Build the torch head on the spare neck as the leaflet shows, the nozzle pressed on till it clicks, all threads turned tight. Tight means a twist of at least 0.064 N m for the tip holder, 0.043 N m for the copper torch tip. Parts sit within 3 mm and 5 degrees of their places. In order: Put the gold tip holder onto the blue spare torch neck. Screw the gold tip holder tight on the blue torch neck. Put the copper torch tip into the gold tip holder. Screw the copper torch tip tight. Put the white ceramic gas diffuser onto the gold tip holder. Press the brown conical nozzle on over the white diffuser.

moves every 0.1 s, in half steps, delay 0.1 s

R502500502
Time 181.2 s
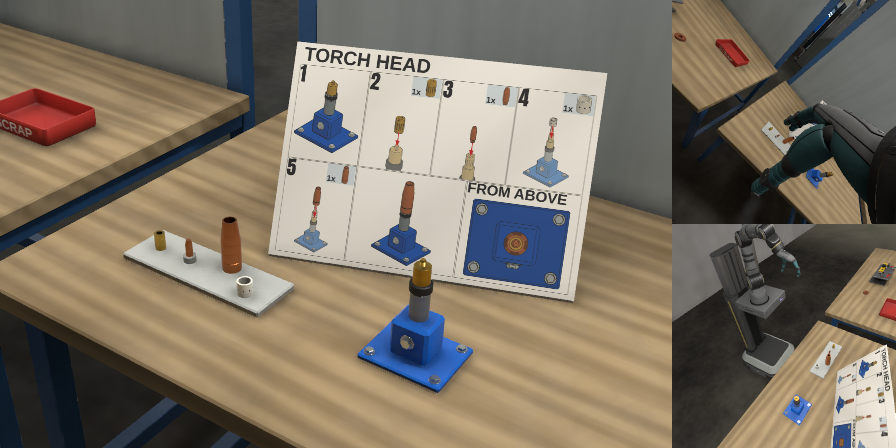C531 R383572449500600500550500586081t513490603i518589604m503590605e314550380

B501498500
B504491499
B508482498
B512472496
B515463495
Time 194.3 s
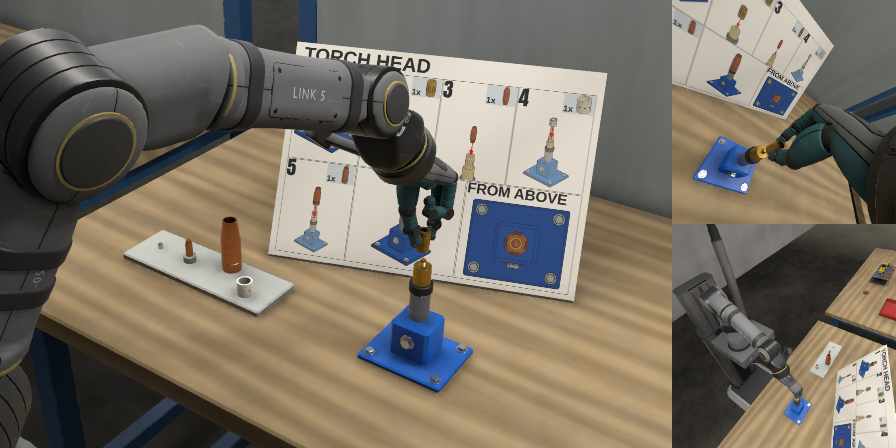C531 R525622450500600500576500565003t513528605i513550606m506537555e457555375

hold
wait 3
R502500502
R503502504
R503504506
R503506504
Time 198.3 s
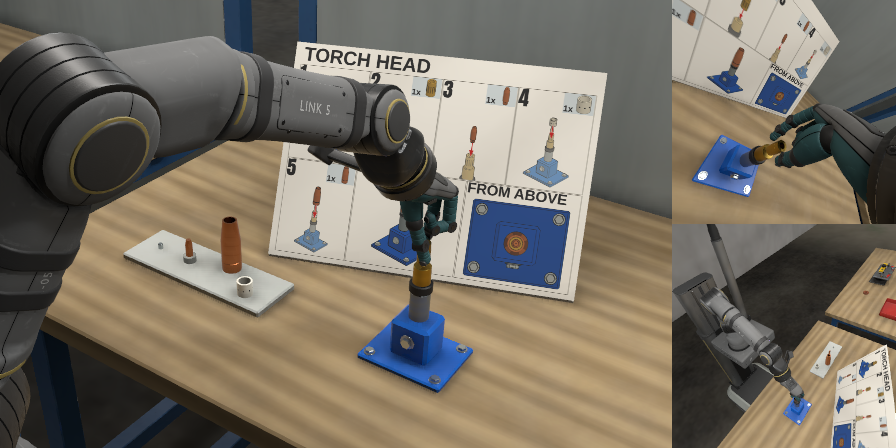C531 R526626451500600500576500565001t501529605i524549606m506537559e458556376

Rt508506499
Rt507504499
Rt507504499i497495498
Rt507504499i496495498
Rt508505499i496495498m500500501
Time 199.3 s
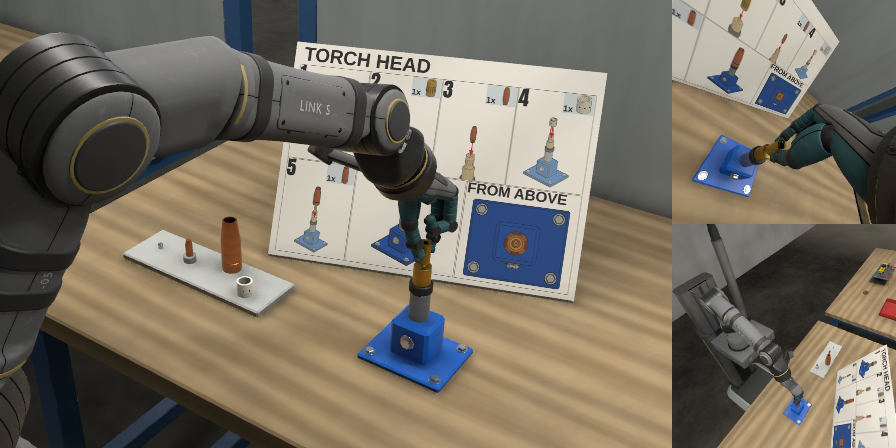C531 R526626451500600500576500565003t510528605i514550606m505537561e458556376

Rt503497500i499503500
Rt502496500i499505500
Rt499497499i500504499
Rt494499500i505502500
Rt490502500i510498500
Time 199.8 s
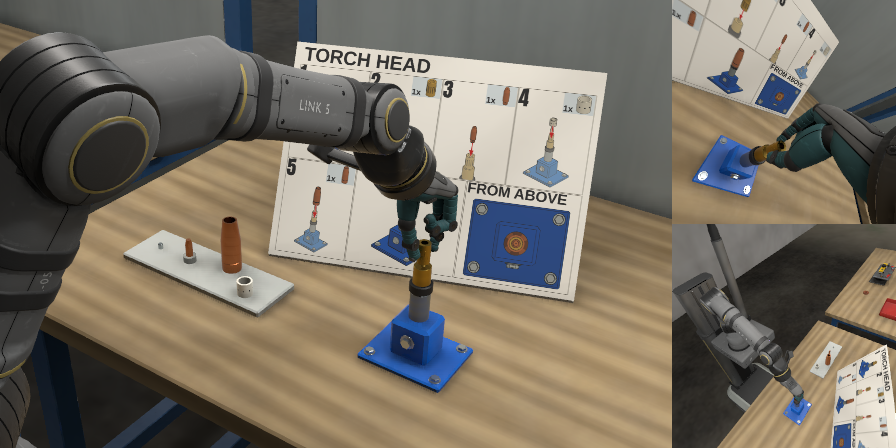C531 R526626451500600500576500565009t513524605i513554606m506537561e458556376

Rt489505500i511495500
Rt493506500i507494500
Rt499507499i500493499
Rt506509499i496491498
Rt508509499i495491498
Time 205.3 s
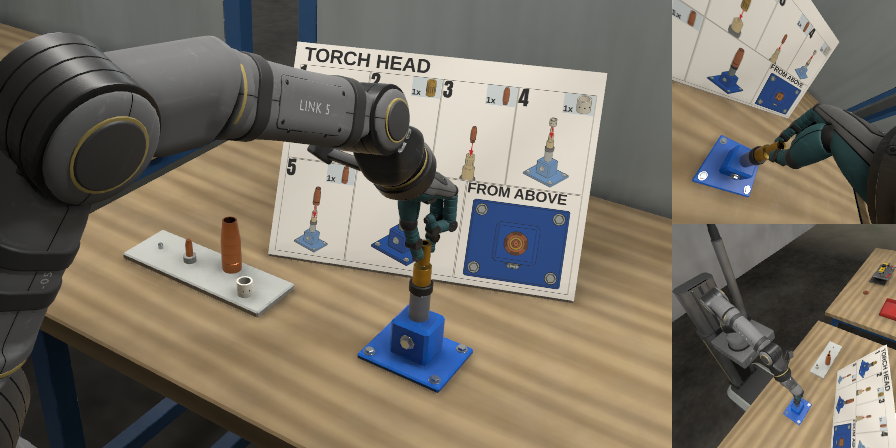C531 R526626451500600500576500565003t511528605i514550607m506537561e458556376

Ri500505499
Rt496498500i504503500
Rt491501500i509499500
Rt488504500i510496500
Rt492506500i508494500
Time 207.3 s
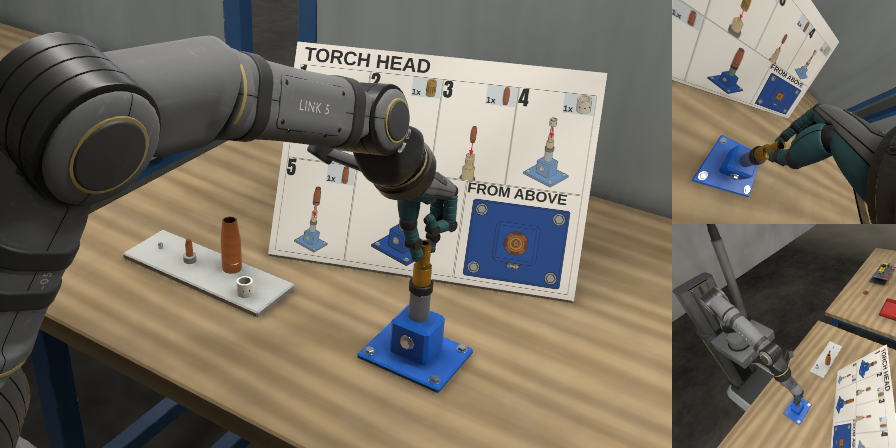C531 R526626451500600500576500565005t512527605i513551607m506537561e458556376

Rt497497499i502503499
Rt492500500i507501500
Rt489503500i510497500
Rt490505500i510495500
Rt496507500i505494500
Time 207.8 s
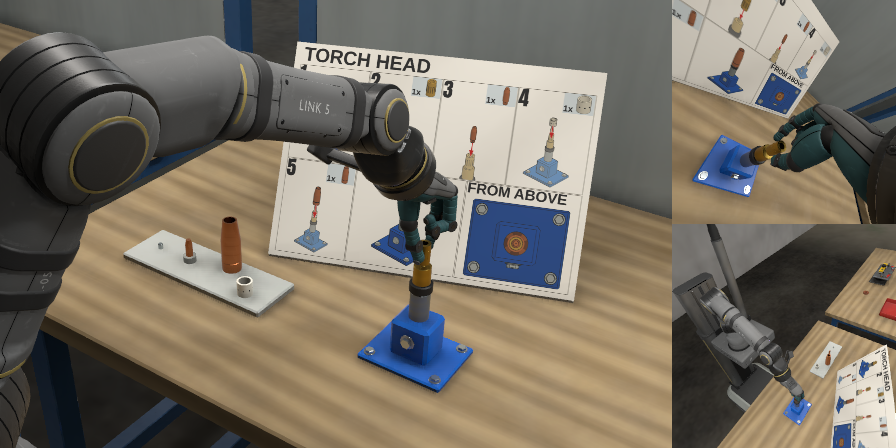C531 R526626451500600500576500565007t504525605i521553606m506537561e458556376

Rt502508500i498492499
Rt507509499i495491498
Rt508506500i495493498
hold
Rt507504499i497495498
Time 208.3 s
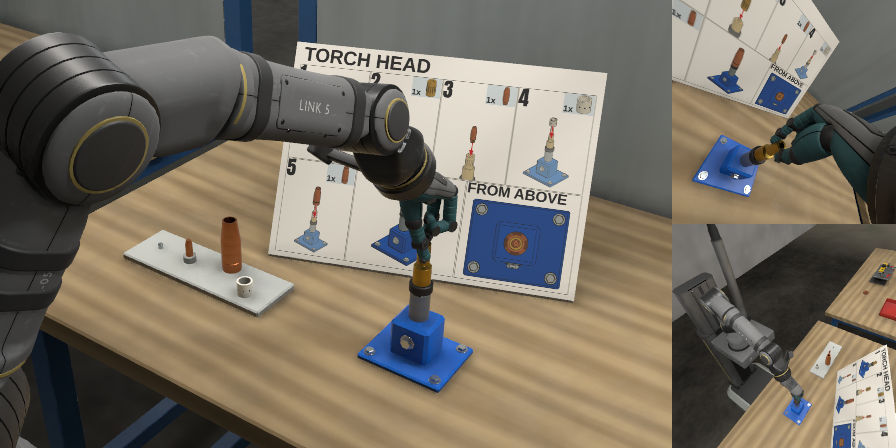C531 R526626451500600500576500565000t504531605i521546606m506537561e458556376

Rt507505499i497495498
Rt508505498i497495498
Rt508506498i496495498
Rt508506498
Rt508507498i497493498
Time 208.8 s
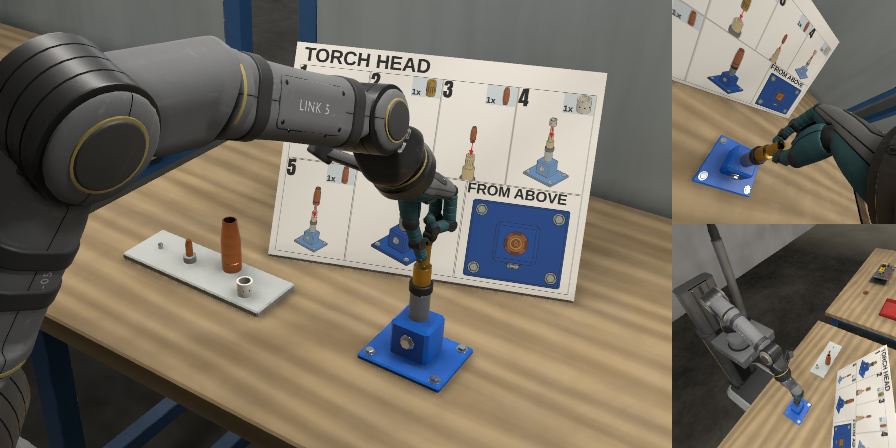C531 R526626451500600500576500565002t507529605i517549606m506537561e458556376

hold
Rt505500500i498501500
Rt504497500i499503500
Rt503496499i499505499
Rt499497499i500504499
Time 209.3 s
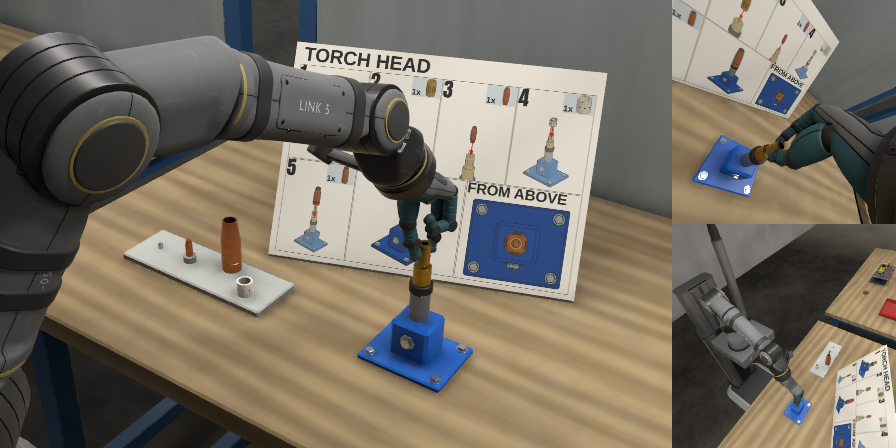C531 R526626451500600500576500565006t513526605i513552607m506537561e458556376

Rt494498500i505502500
Rt489502500i509498500
Rt489505500i511495500
Rt493507500i506494500
Rt500507500i501493499
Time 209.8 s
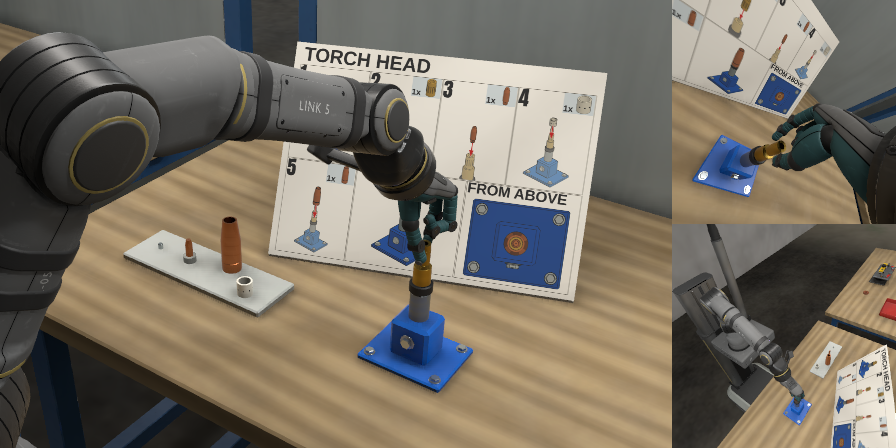C531 R526626451500600500576500565005t503526605i523551606m506537561e458556376

Rt505509499i496491498
Rt507509499i495491498
Rt507505500i496495499
Rt507504499
Rt507504499i497496498
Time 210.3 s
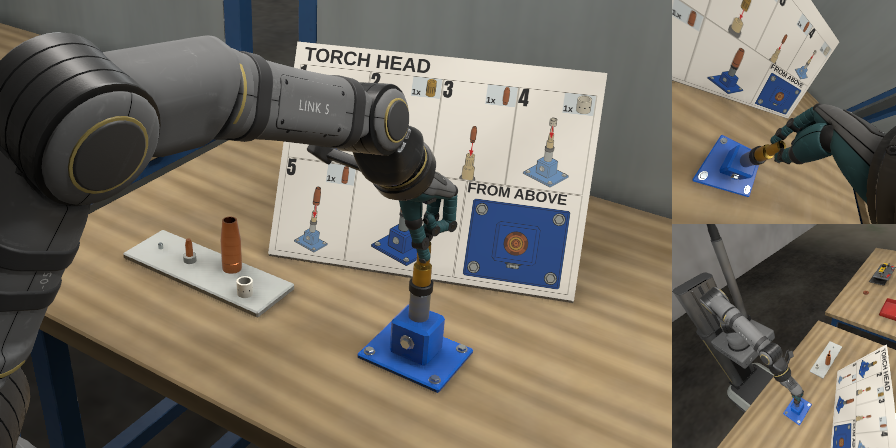C531 R526626451500600500576500565000t504531605i520546606m506537561e458556376

Rt508505499i497495498
Rt508506498i496495497
Rt508506498
Rt509507498i497494498
Ri498493498
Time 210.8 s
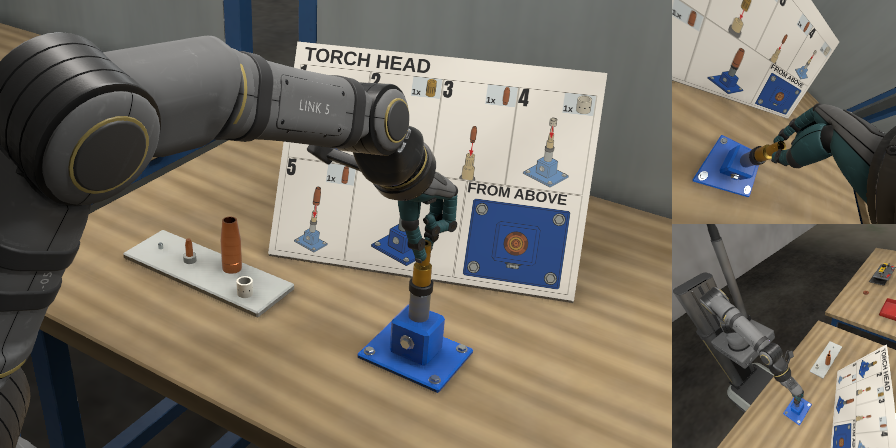C531 R526626451500600500576500565002t508529605i516549606m506537561e458556376

hold
Rt503499500i498502500
Rt503496500i499505500
Rt501496499
Rt496497499i503503499
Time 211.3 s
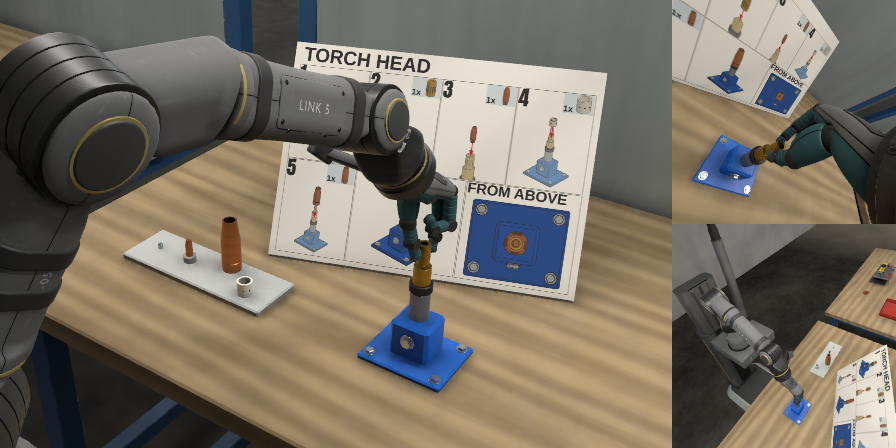C531 R526626451500600500576500565007t513526605i513553606m506537561e458556376

Rt491500500i508499500
Rt489504500i511496500
Rt491506500i508494500
Rt497507499i503494499
Rt503508499i497492498
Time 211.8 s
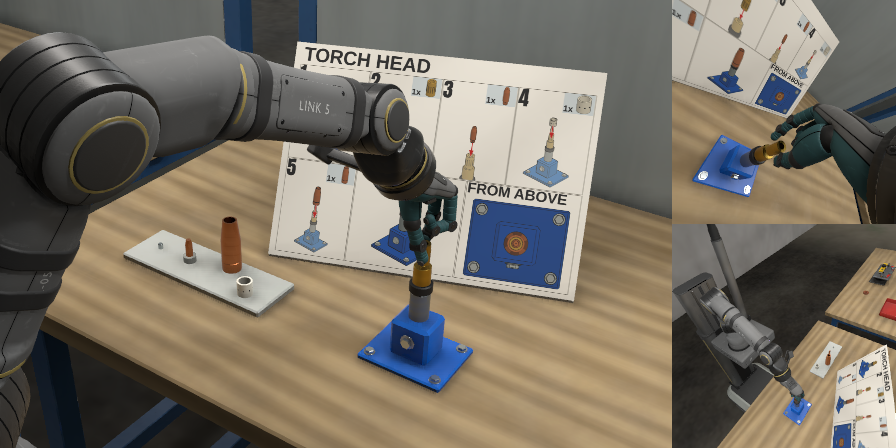C531 R526626451500600500576500565004t502528605i524550606m506537561e458556376

Rt507509499i495491498
Rt508505500i496494499
hold
Rt507505499i497495498
Rt507505499i497495498
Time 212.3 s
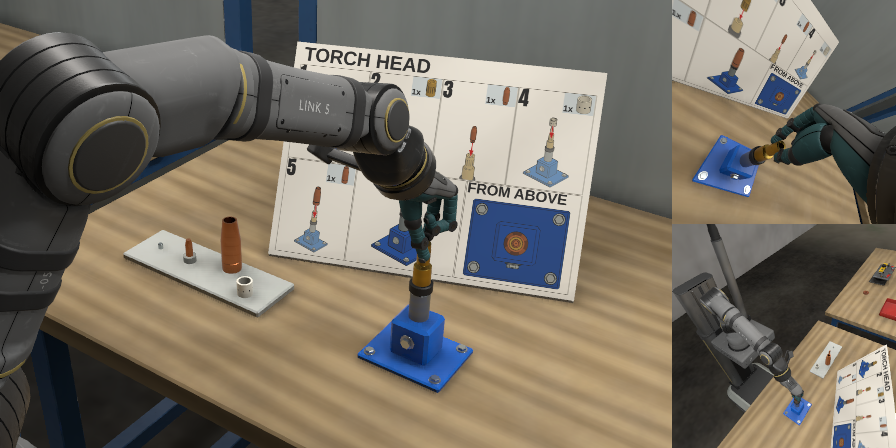C531 R526626451500600500576500565000t505531605i520547606m506537561e458556376

Rt508505498i496495497
Rt508506498i496495498
Rt509507498
Ri497493498
Rt507508498
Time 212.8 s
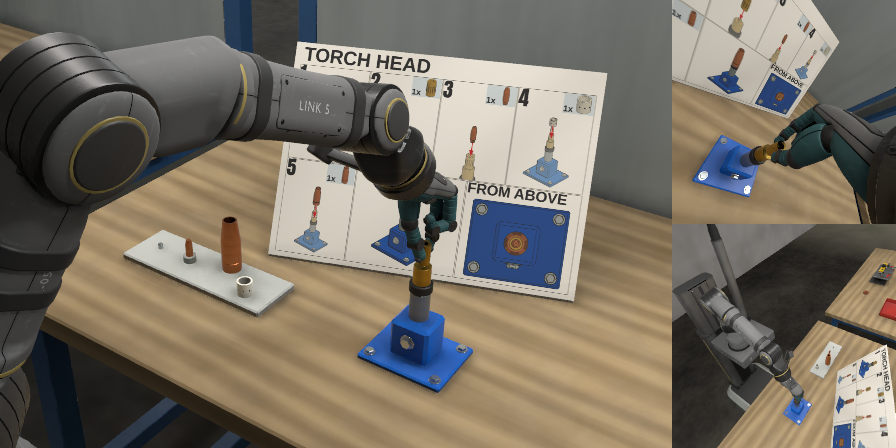C531 R526626451500600500576500565003t509528605i515550606m506537561e458556376

Rt504499500i499501500
Rt503497500i500503500
Rt502496500i499505500
Rt498497499i501503499
Rt493499500i506501500
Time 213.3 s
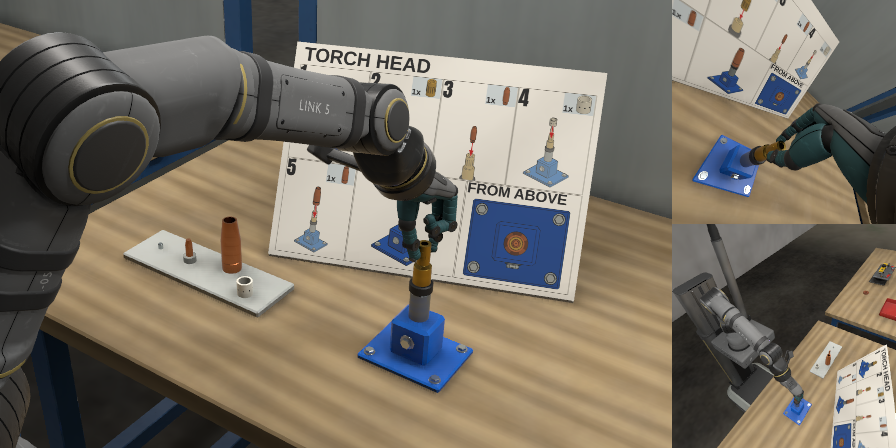C531 R526626451500600500576500565008t513525605i513553606m506537561e458556376

Rt489503500i510498500
Rt489505500i510495500
Rt495506500i506494500
Rt502508499i500493499
Rt507509499i496491498
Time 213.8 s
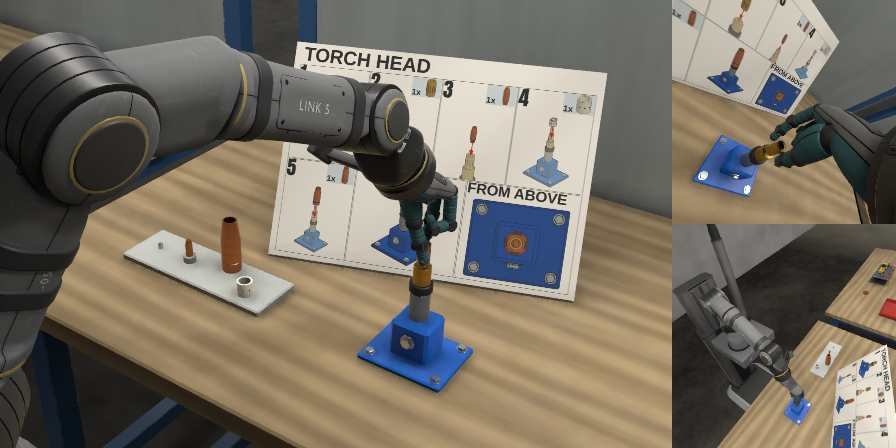C531 R526626451500600500576500565002t501529605i524549606m506537561e458556376

Rt507509499i495491498
Rt506505500i496495499
Rt507505499
hold
Rt508505498i497495497
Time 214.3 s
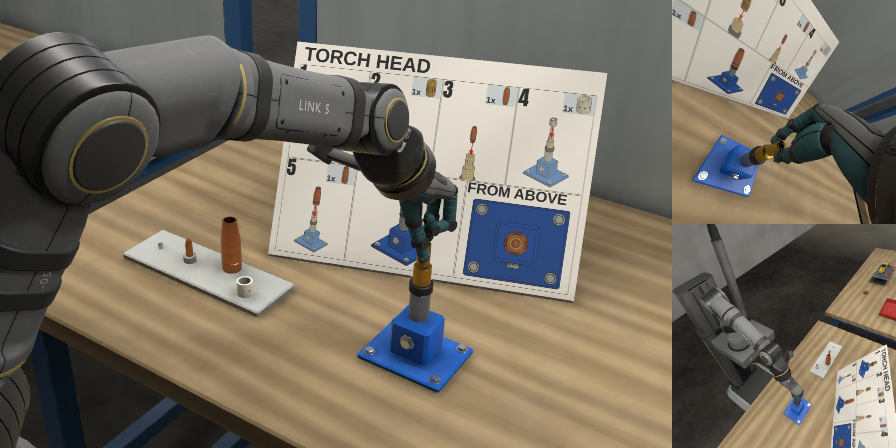C531 R526626451500600500576500565000t505531605i520547606m506537561e458556376

Rt508505498i496495497
Rt509506498i496495497
Ri496494498
Rt508508498
hold
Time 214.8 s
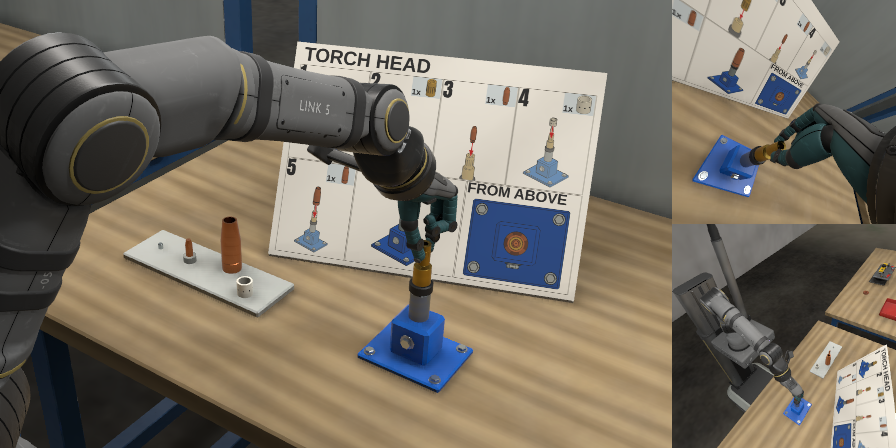C531 R526626451500600500576500565003t510528605i514550606m506537561e458556376

Rt503498500i499502500
Rt502495500i499505500
Rt500496500i500504500
Rt495498500i504503500
Rt491501500i509499500
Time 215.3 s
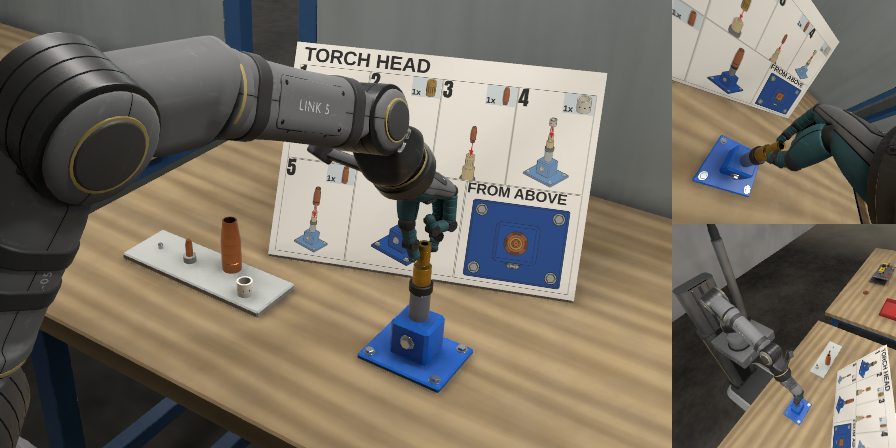C531 R526626451500600500576500565009t513524605i513554606m506537561e458556376

Rt489505500i511496500
Rt492506499i507494499
Rt499507499i502493499
Rt505509499i497492498
Rt507509499i495491498
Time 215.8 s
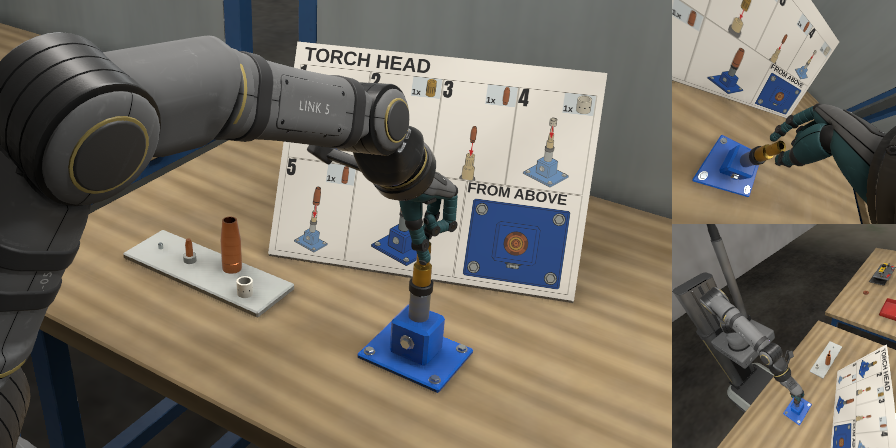C531 R526626451500600500576500565000t502530605i523548606m506537561e458556376

Rt507505500i496494499
Ri497495499
Rt507505499i497495498
Rt508505499i497495498
Rt508505498i496495498
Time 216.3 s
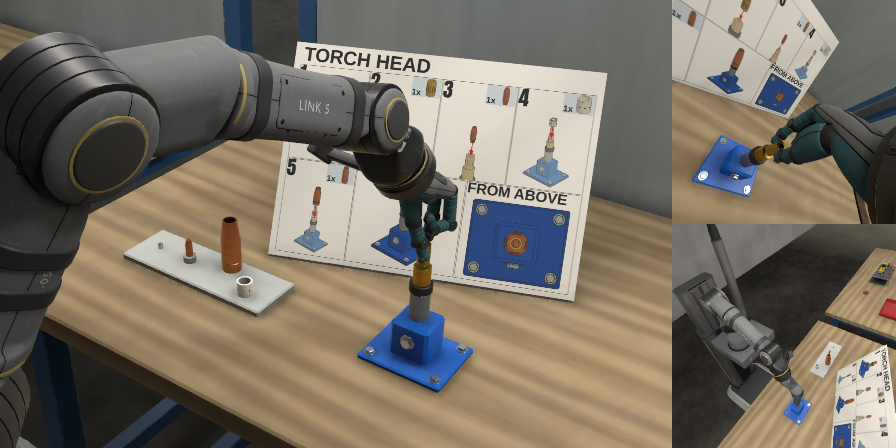C531 R526626451500600500576500565000t505531605i519547606m506537561e458556376

Rt508506498
Rt508507497i496494497
Rt508508497
hold
Rt504499500i499501500
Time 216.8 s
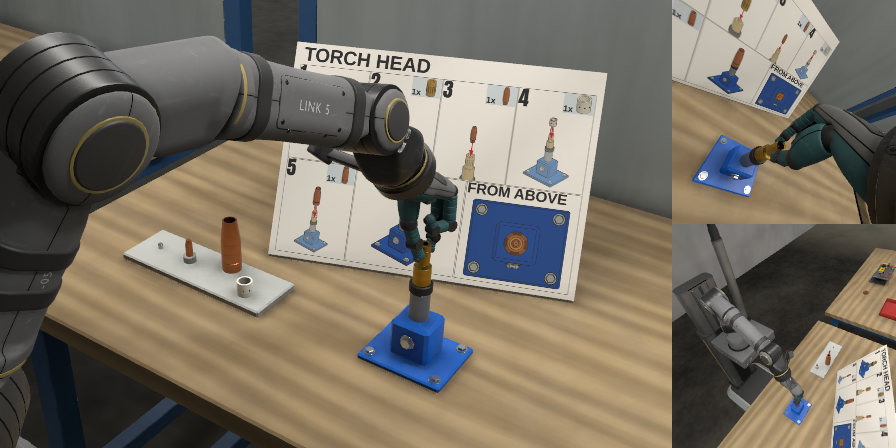C531 R526626451500600500576500565003t510528605i513550606m506537561e458556376

Rt503496500i499504500
Rt502496500i500505500
Rt498497500i503503500
Rt492500500i507501500
Rt489503500i510497500
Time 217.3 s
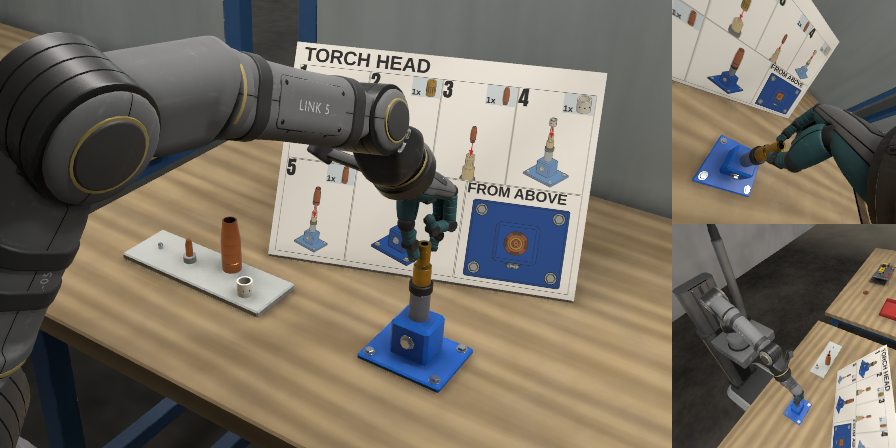C531 R526626451500600500576500565010t512524605i514554606m506537561e458556376

Rt489506500i509495500
Rt495507500i504494500
Rt502508499i498492499
Rt507509499i495490498
Rt509506499i496493498
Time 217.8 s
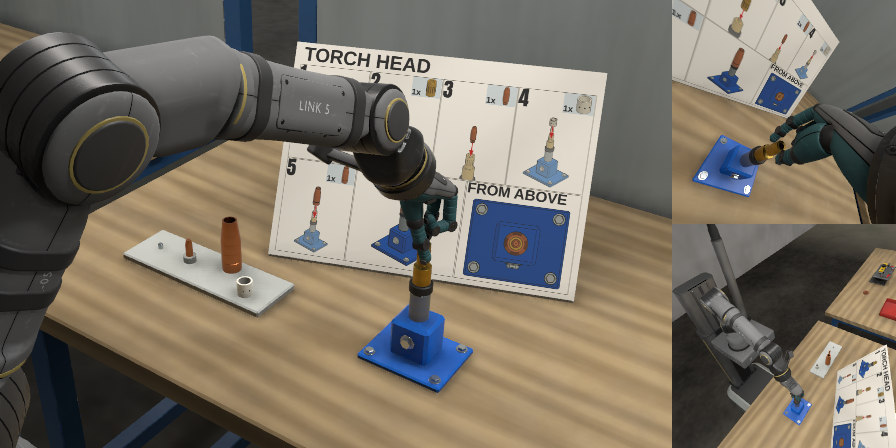C531 R526626451500600500576500565000t503531605i522547606m506537561e458556376

hold
Ri497495498
Rt507505499
Rt508505499i496495498
Rt509505498i496495497
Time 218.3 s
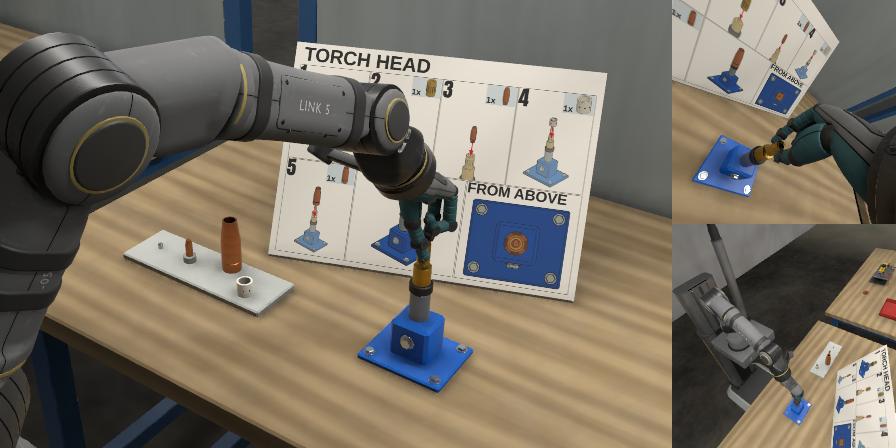C531 R526626451500600500576500565000t505531605i519547606m506537561e458556376

Rt509506498i496494498
Rt509507498i497493498
Ri498493498
Rt504500500i498500500
Rt503497500i499503500
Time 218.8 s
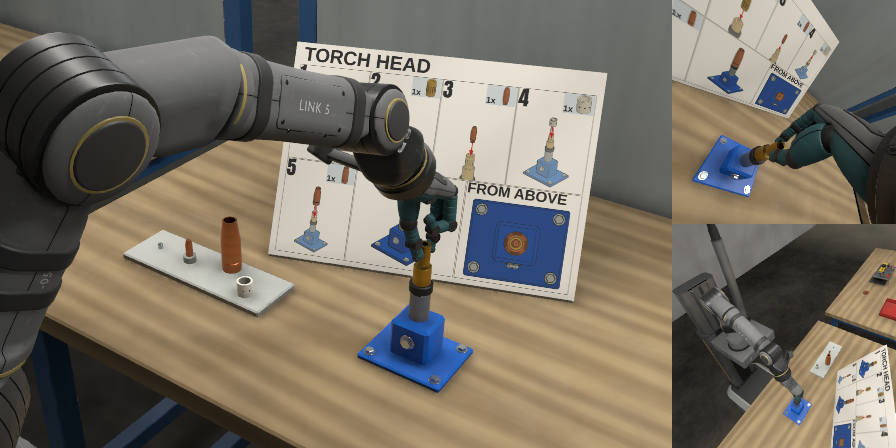C531 R526626451500600500576500565003t511528605i513550607m506537561e458556376

Rt502496500i499505500
Rt499497499i501504499
Rt494499499i505502499
Rt490502500i510498500
Rt489505500i511495500
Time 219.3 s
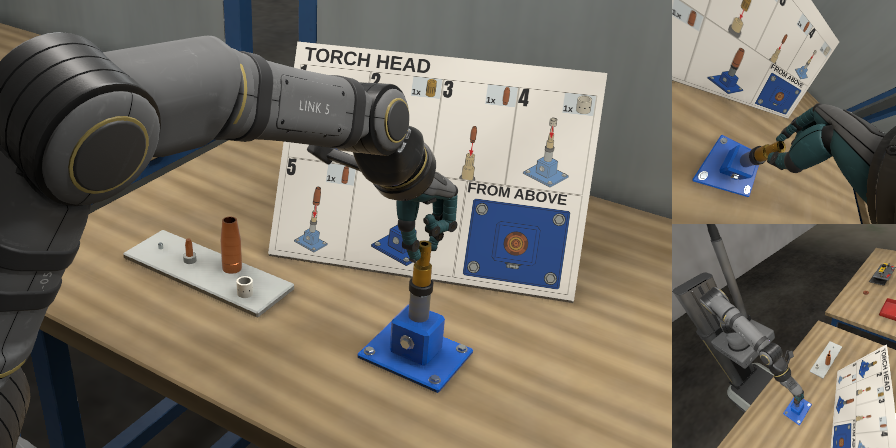C531 R526626451500600500576500565009t510524604i516554606m506537561e458556376

Rt493506500i507494500
Rt499507500i500493499
Rt505509499i495491498
Rt507509499i494491498
Rt508505500i497495499
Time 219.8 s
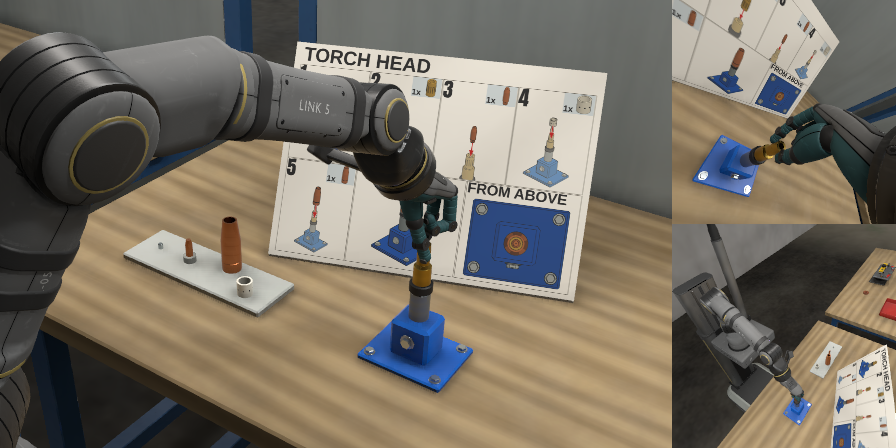C531 R526626451500600500576500565000t503532605i521546606m506537561e458556376

Rt507504499i497495498
Rt507505499
Rt508505499i497495498
Rt508506498i496495498
Rt509506498
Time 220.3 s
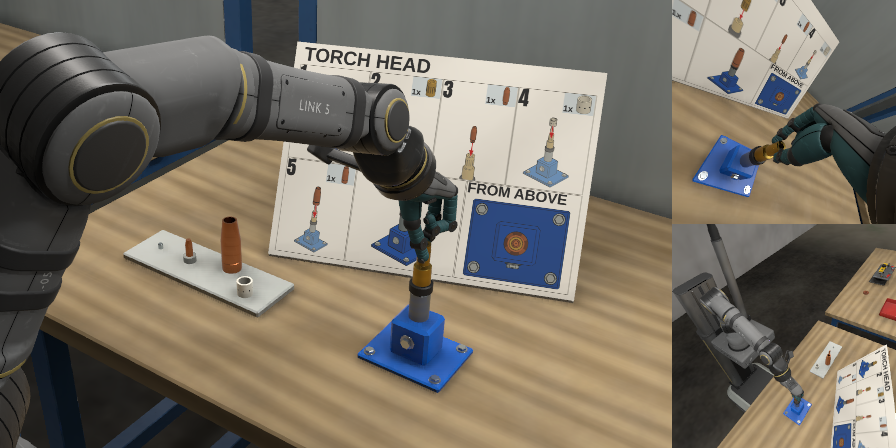C531 R526626451500600500576500565000t506530605i519548606m506537561e458556376

Ri497494498
Rt508508498i498493498
hold
Rt504506498i500494498
Rt503500499i500500499
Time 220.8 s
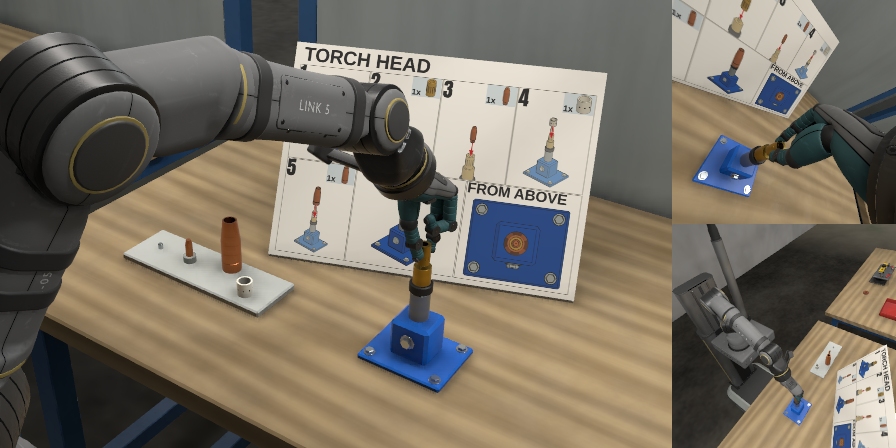C531 R526626451500600500576500565003t511528605i513550607m506537561e458556376

Rt502496499i499505499
Rt502496500i499505500
hold
Rt500498500
Rt499499500
Rt500501500
Rt499500500m500500501
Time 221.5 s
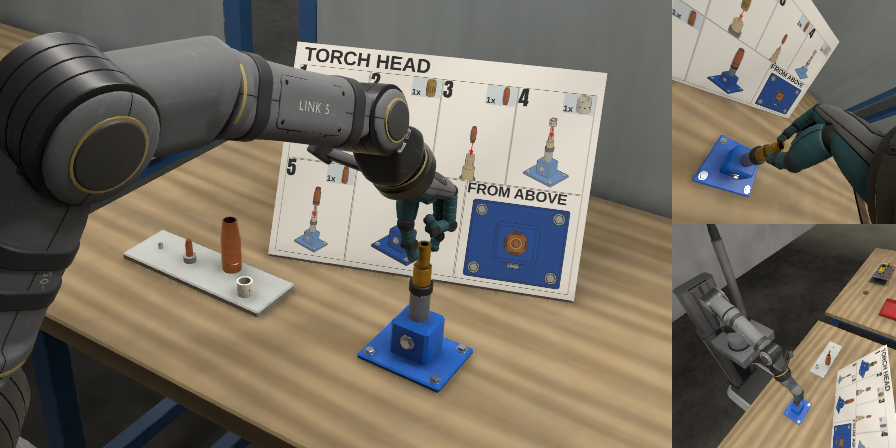C531 R526626451500600500576500565010t513524605i513555606m506537561e458556376

Ri500501499
hold
Rt500502500i500498499m500500501
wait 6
R500500500
hold
hold
R500500500t500505500i501496500
hold
Rt500506500i501496500
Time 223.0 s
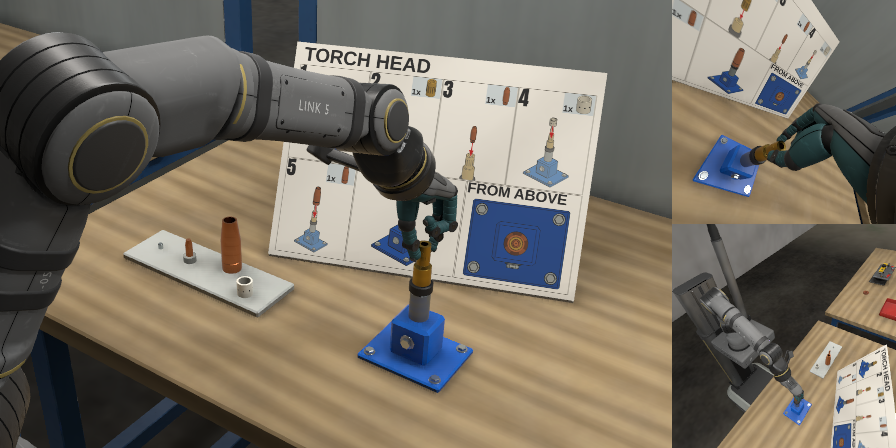C531 R526626451500600500576500565005t513527605i513552605m506537562e458556376

Rt500504499
Rt501508497i501493497m500500498
Rt501512495i501488495m500500497
hold
Rt501513495m500500497
Rt501513496
Rm500500497
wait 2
Rm500500498
hold
